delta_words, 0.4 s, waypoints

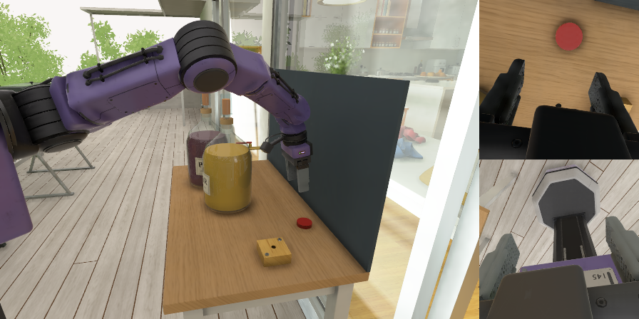R -252 39 111, 0 100 0, -60 0 -80, 94. L 170 332 724, 15 99 4, 21 0 -98, 70. Base. Camera 474, 0 34 94, 100 0 0

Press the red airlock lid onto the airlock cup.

R right 0 L right 23 down 76 near 14 tipright 1 B500500500
